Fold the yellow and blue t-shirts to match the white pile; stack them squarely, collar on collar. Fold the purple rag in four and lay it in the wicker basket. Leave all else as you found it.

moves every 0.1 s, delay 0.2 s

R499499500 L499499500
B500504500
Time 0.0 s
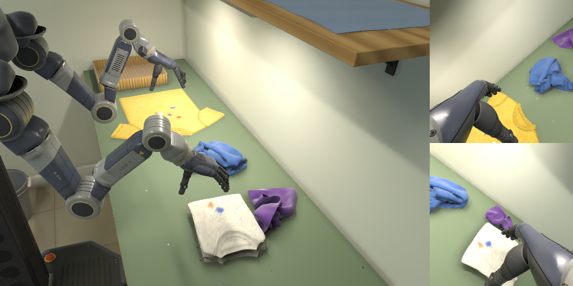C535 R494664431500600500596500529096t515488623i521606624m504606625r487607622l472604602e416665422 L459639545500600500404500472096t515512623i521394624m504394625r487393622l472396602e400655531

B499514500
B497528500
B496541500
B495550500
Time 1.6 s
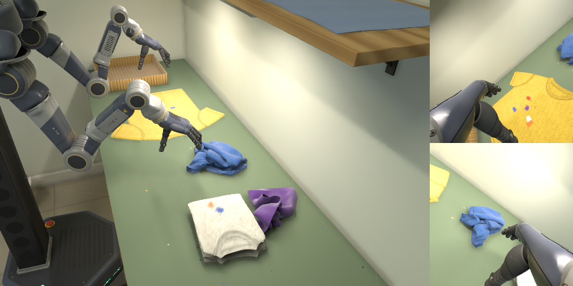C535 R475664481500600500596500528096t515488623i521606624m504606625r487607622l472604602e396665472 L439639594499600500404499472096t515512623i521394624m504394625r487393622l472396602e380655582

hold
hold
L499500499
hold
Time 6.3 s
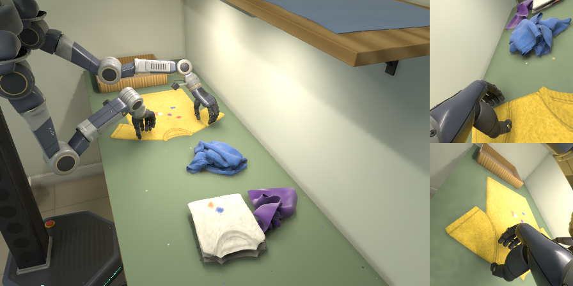C535 R429693548500600500509500600045t515517624i521576626m504577625r488577622l473580609e377671474 L493693576500600499415500552045t515483624i521424626m504423625r488423622l473420609e396639580

R499503500 L499503499
hold
hold
R499500500
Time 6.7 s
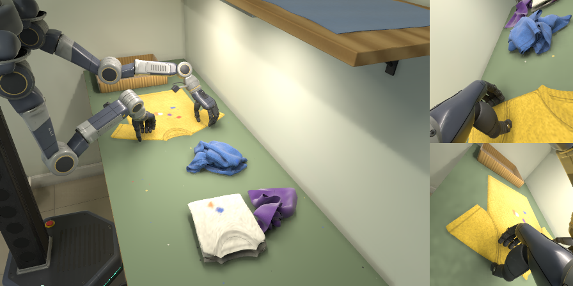C535 R429695548500600500509500600045t515517624i521576626m504577625r488577622l473580609e377671473 L493695576500600499415500552045t515483624i521424626m504423625r488423622l473420609e396638580

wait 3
R499501499i500501500 L499500500
R499502499 L499502500
hold
hold
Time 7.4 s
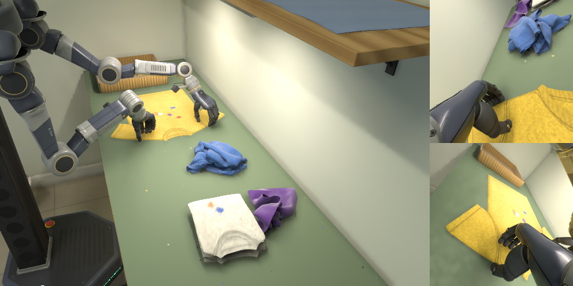C535 R429695548501600500509500600045t515517624i521576626m504577625r488577622l473580609e377671473 L493695576500600499415500552045t515483624i521424626m504423625r488423622l473420609e396638580

Rt500504500i500496500m500496500r500496500l500496500 Lt500496500i500505500m500504500r500504500l500504500
Rt500505500i500495500m500495500r500495500l500495500 Li500506500m500505500r500505500l500505500
Ri500495500r500495500l500495500 Lt500495500i500506500m500505500r500505500l500505500
Rt500504500i500494500m500495500r500495500l500495500 Li500506500m500505500r500505500l500505500
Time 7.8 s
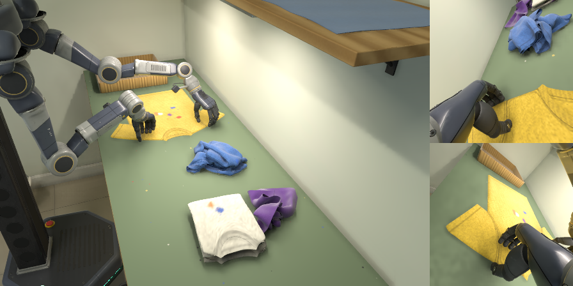C535 R428695549501600500509500600041t515519624i521575626m504574625r488574622l473576609e377671473 L493695576500600500415500552041t515482624i521427626m504426625r488426622l473424609e396638580

R500502499t500504500i500494500m500495500r500495500l500495500 Lt499495500i500506500m500505500r500505500l500505500
Ri500493500m500495500r500495500l500495500 Li500506500m500505500r500505500l500505500
Rt500504500i500492499m500495500r500495500l500495500 Lt499495500i500506500m500505500r500505500l500505500
Rt500504500i500492499m500495500r500495500l500495500 Lt500494500i500506500m500505500r500505500l500505500
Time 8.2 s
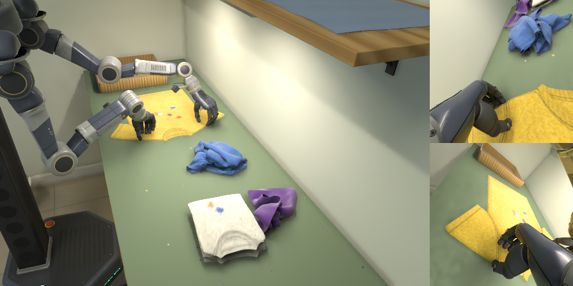C535 R428695549501600500509500600032t515524624i521572626m504569625r488568622l473570609e377671473 L493695576500600500415500552032t515480625i521435626m504432625r488432622l473430609e396638580

Ri500492499m500495500r500495500l500495500 Lt500493500i500506500m500505500r500505500l500505500
Rt500504500i500493500m500495500r500494500l500495500 Lt500493500i500507500m500505500r500505500l500505500
Rt500504500i500493500m500495500r500494500l500495500 Lt500495499i500507499m500505500r500505500l500505500
Rt500504500i500498499m500494500r500494500l500495500 Lt500497499i500507499m500505500r500505500l500505500
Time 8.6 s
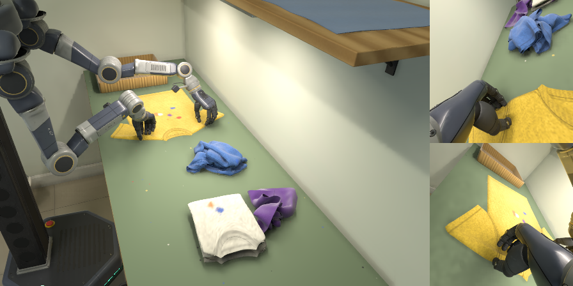C535 R429695549501600500509500600022t515528624i521566626m504564626r488562622l472564609e377671473 L493695576499600500415500552023t515478625i521442626m504438625r488438622l472436609e396638580

Rt499504500m500494500r500494500l500495500 Li500506499m500505500r500505500l500505500
Rt499504500m500494500r500494500l500495500 Lm500505500r500506500l500505500
R499502498t500505500m500494500r500494500l500495500 Li500504500m500505500r500506500l500505500
Rt500505500m500494499r500494500l500495500 Li500504500m500505500r500506500l500505500
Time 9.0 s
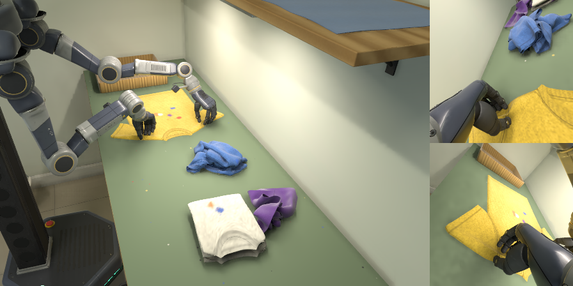C535 R429695549501600500509500600014t515532624i521565625m504558626r488554622l472558609e377671473 L493695576499600500415500552016t515478625i521449625m504444626r488444622l472442609e396638580

Rt500505500m500498499r500494499l500495500 Lm500506500r500506500l500505500
Rt500505500l500495500 Lm500506500l500505500
Rt500505500l501496500 Lt500493499m500501499l501504500
Rt500506500i500501500 Lt500488498i500502499m500501498
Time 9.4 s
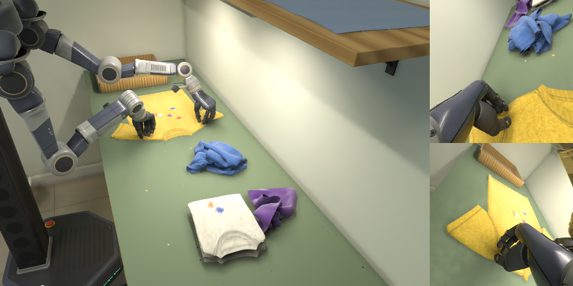C535 R429695549501600500509500600008t515537625i521565625m504555625r487547621l472551609e377671473 L493695576500600500415500552011t515478625i521454624m504451626r487452622l472449609e396638580

Rt500507499 Lt501483497i500504498m500502498
Rt500508499
Rt500506499r500507500l499503500
Rt501506497i500497499m500498499r500508500l500508500 Lm500502500
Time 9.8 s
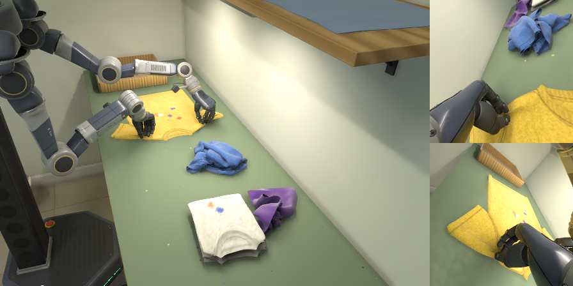C535 R429695548501600500509500600004t515542625i521566625m504555625r487547621l473549609e377671473 L493696576500600500415500552002t515472624i521458623m504452624r488452622l473451609e396638580

Rt501510496i500495499m500497499l500507500
Rt501510496i500495499 Lt500488497m500502499
Lt500487497m500502499
hold
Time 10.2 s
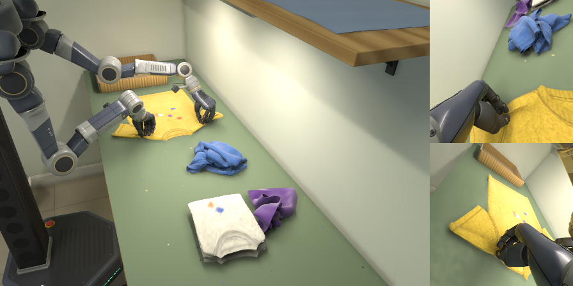C535 R429696549501600500509500600000t516547623i521563625m504555625r488554621l473556609e377671473 L493695576500600500415500552002t516472624i521457623m504453625r488452622l473451609e396638580

Rt500507497i500497499m501497499
Rt502516493i500492498m501494498 L499500499t502477493i498506497m501505498
R499500499t503527485i499486495m501491496 Lt503466486i498512493m501508496
Rt504529483i499485494m500490495 L499499499t504464484i498514492m501508495
Li500516492m501507496
Ri500485495 Lt504465485
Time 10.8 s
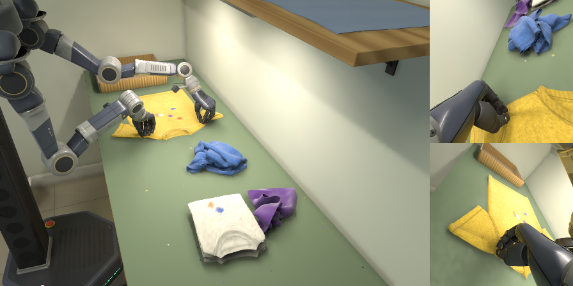C535 R429695548501600500509500600000t516549623i520562624m504553625r487555621l473556609e377671473 L493695576499600500415500552000t515469624i520455624m504455624r488452622l473451609e396638580

Rt504527484
Lt504464484m501508496
hold
hold
hold
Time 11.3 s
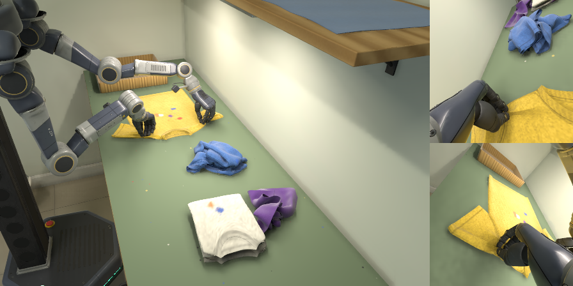C535 R428696548501600500509500600000t516550622i521563624m503552624r487555621l473556609e377671473 L493695576500600500415500552000t516468624i521455624m505455624r488452622l473451609e396638580

hold
hold
R499496499 L498497499
R499492499 L497492499
R499488498 L497487498
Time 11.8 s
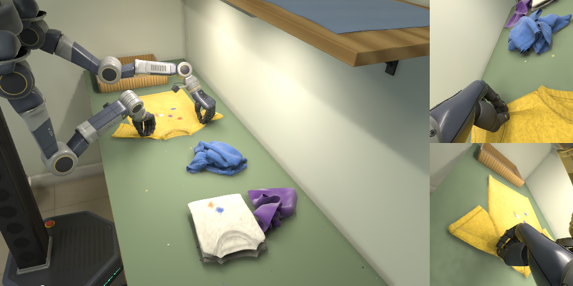C535 R428695548500600500509500600000t516550622i521563624m503552624r487555621l473556609e377671473 L492695576499600499415500552000t516468624i521455624m506455625r488452622l473451609e396639580

R498485498 L497484498
R498483498 L497483497
R499483498 L497483497
R499487498 L498486498
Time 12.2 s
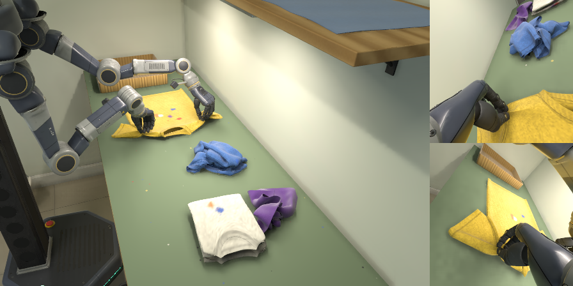C535 R428689548501600500509500600000t516551622i522563625m503551624r487555621l473556609e378671474 L492689575500600499415500552000t516468624i521454624m506455625r488452622l473451609e395640580

R498491498 L498490499
R499495499 L498494499
hold
hold
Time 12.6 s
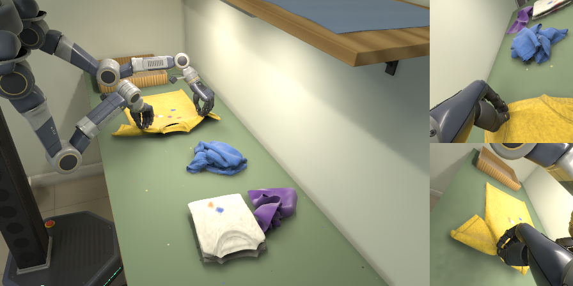C535 R428685547501600500509500600000t516551622i522563625m503551624r487555621l473556609e380670475 L491684575500600500415500552000t516468624i521454624m506455625r488452622l473451609e395641580

R499499500
hold
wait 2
R497492496501500500500 L497492496500500499500
R494484492502501500500 L494483492500501498500
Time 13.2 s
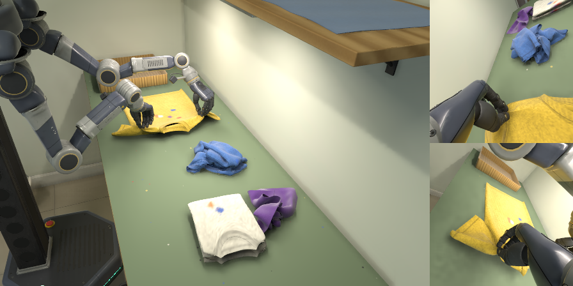C535 R428685547500600500509500600000t516551622i522563625m503551624r487555621l473556609e380670475 L491685575500600499415500552000t516468624i521454624m506455625r488452622l473451609e395641580

R491476488502501500500 L491475487499501498500
R489469485502501500500 L489469484498501498500
R489466484503501500500 L488465483498501498500
R489466485503501500500 L488465484499501498500
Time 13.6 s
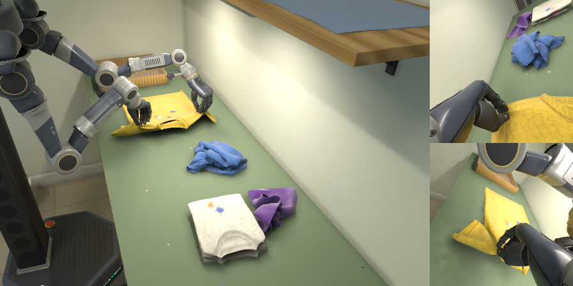C535 R425676544501600502510498599000t516551622i522563625m503551624r487555621l473556609e380671475 L489676571502600498415503553000t516468624i521454624m506455625r488452622l473451609e392644578

R489466487503501500500 L489465485499501498500
R490465487503501500500 L490465485498502498500
R490465487504501500500 L490465486497502497500
R489465488505501500500 L490465486496501495500
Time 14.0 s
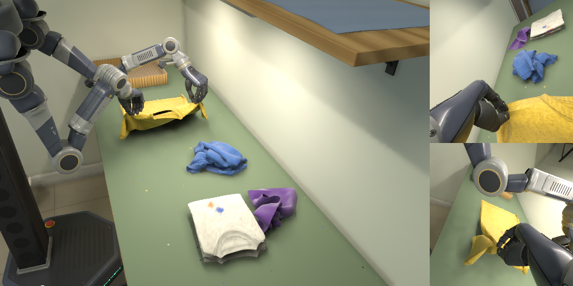C535 R421661537501600508512492599000t516551622i522563625m503551624r487555621l473556609e383670476 L484661564506600497416507554000t516468624i521454624m506455625r488452622l473451609e392645577

R489465488506501499500 L489464486496501494500
R489465488506502499500 L489464487496502495500
R490464489507502500500e526490501 L490464487496502495500
R491464490507501499500t504516490m501496498e535486490 L491464488496501494500
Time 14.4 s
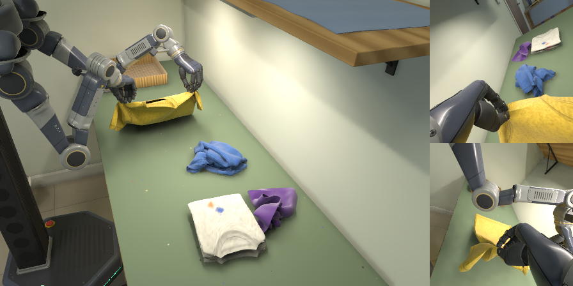C535 R416645532503599516514483598000t515554621i522563625m503550623r487555621l473556609e390667479 L480645557514599491418517555000t516468624i521454624m506455625r488452622l473451609e392645575

R491464490507501499500e537483486 L491464489496501494500
R491464492508501499500e535481489 L491463490495502494500
R491464493508501499500e532479492 L492462491495502493500
R491463494509501499500e532477490 L492462492495502492500
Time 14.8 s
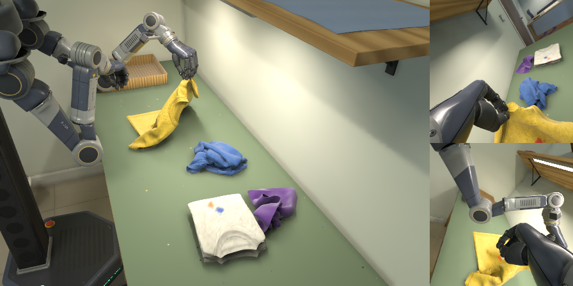C535 R413629528505596527516472595000t515560618i522561624m504548622r487555621l473556609e405660475 L477629552522596484421527555000t516467624i521454624m506454625r488452622l473451609e394642574

R491463495510501499500e531474486 L492463493494502492500
R492464495509501499500e529473483 L493464494494501493500
R494470496507501499500e523476483 L495470495495501494500
R495479498505501499500e515483486 L496478497497501496500
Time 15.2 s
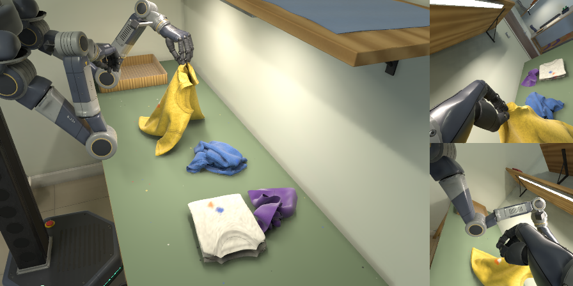C535 R409612526508591540517459590000t515560618i522562625m504548622r487555621l473556609e420648469 L474612548533591475427541555000t516467624i521454624m506454625r488452622l473451609e397638573

R497489499e507492492 L497489498498501498500
R498497500501500500500e500500497
Re498503499
hold
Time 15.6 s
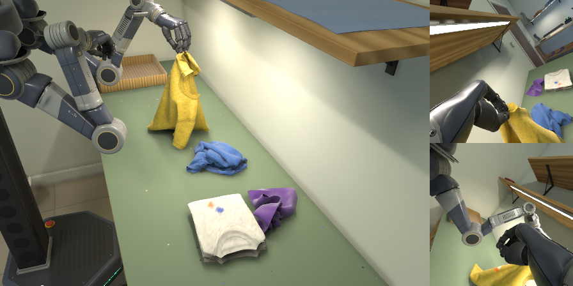C535 R408605525510589546517453587000t515560618i522562625m504548622r487555621l473556609e424643465 L473604547537588471430547554000t516467624i521454624m506454625r488452622l473451609e398637572

hold
hold
hold
hold
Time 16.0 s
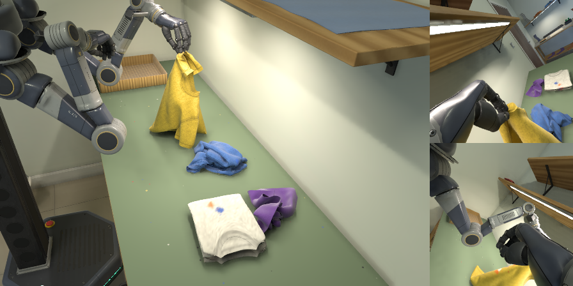C535 R408605525509588546517453587000t515560618i522562625m504548622r487555621l473556609e424643465 L473605547537588471430547554000t516467624i521454624m506454625r488452622l473451609e398637572

hold
hold
hold
hold
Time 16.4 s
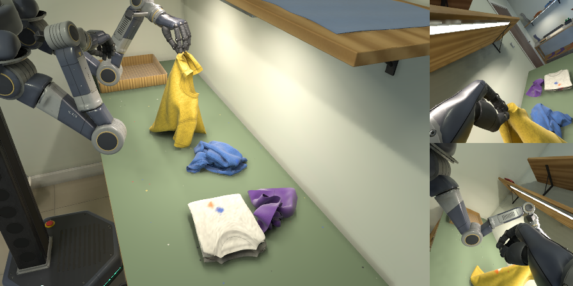C535 R408605525509588546517453587000t515560618i522562625m504548622r487555621l473556609e424643465 L473605547537588471430547554000t516467624i521454624m506454625r488452622l473451609e398637572

hold
hold
hold
hold
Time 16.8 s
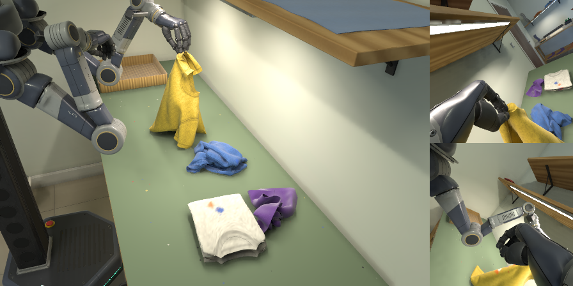C535 R408605525509588546517453587000t515560618i522562625m504548622r487555621l473556609e424643465 L473605547537588471430547554000t516467624i521454624m506454625r488452622l473451609e398637572

hold
hold
hold
hold
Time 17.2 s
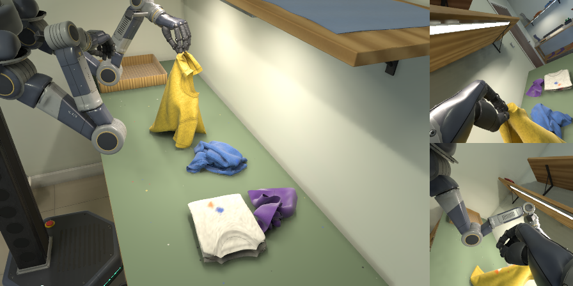C535 R408605525509588546517453587000t515560618i522562625m504548622r487555621l473556609e424643465 L473605547537588471430547554000t516467624i521454624m506454625r488452622l473451609e398637572

hold
hold
hold
hold
